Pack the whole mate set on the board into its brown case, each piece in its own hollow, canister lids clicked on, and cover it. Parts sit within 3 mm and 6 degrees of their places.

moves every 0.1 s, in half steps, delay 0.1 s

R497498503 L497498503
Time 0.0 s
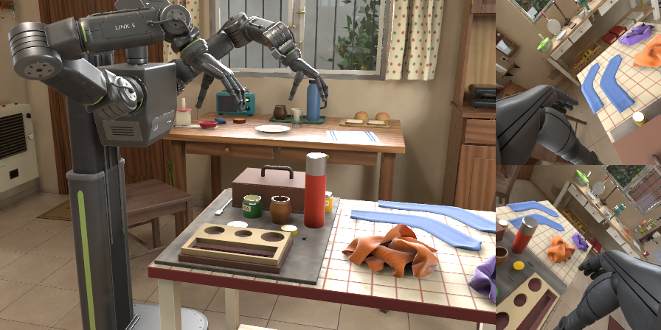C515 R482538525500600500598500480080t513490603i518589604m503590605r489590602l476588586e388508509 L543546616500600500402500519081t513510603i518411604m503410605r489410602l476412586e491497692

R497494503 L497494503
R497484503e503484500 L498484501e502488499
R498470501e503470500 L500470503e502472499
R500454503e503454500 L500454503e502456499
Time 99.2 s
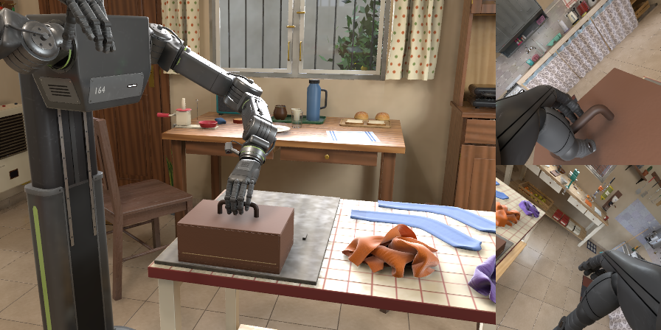C515 R431504460500600500587500451080t513490603i518589604m503590605r489590602l476588586e336474473 L491598521491599486533516593036t513485604i518436605m503436605r489436602l476434592e494545620

L500496503
L500482503
L500462503e513478503
L500440503e518468506
L500424503e519462508
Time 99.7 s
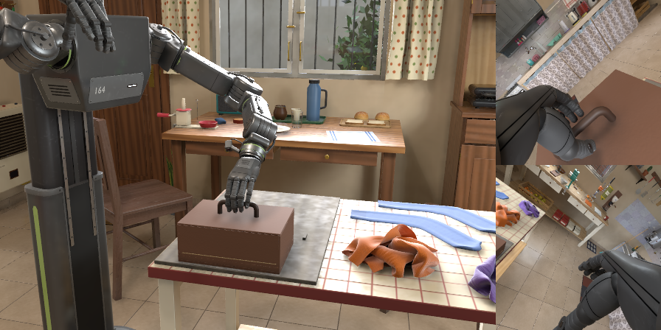C515 R431504460500600500587500451080t513490603i518589604m503590605r489590602l476588586e336474473 L491595520491599486533517593036t513485604i518436605m503436605r489436602l476434592e496542620

L500416503e518462506
L497412503e517460504
L497418503e515464503
L500430503e513468500
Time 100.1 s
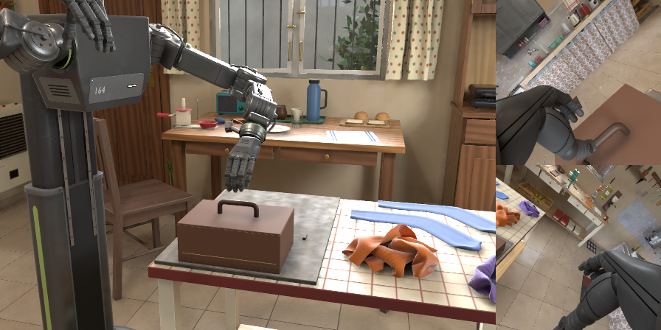C515 R431504460500600500587500451080t513490603i518589604m503590605r489590602l476588586e336474473 L491581520491599486533517593036t513485604i518436605m503436605r489436602l476434592e499535622

L500456503
L500476503
hold
hold
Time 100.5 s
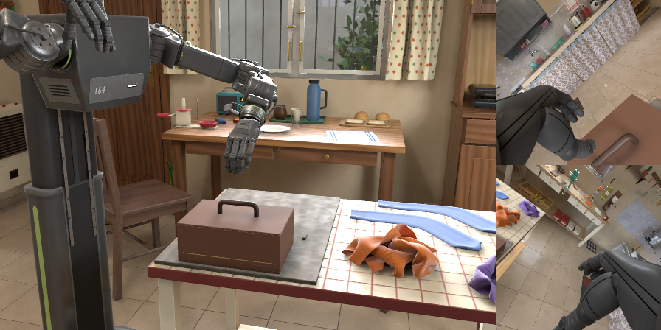C515 R431504460500600500587500451080t513490603i518589604m503590605r489590602l476588586e336474473 L491574521491599486533516593036t513485604i518436605m503436605r489436602l476434592e500533622

hold
hold
hold
hold
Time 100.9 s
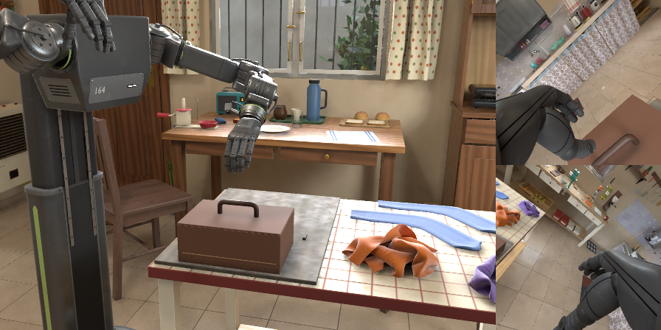C515 R431504460500600500587500451080t513490603i518589604m503590605r489590602l476588586e336474473 L491573521491599486533516593036t513485604i518436605m503436605r489436602l476434592e500533622

hold
hold
hold
hold
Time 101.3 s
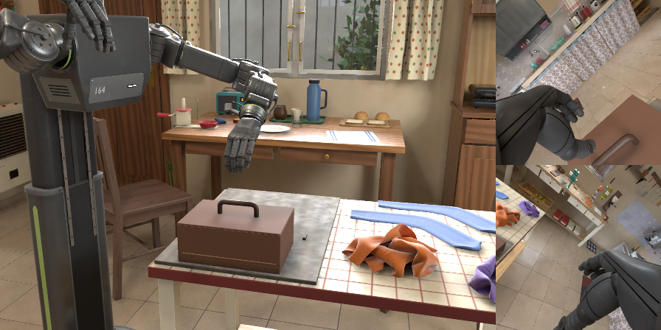C515 R431504460500600500587500451080t513490603i518589604m503590605r489590602l476588586e336474473 L491573521491599486533516593036t513485604i518436605m503436605r489436602l476434592e500533622

done
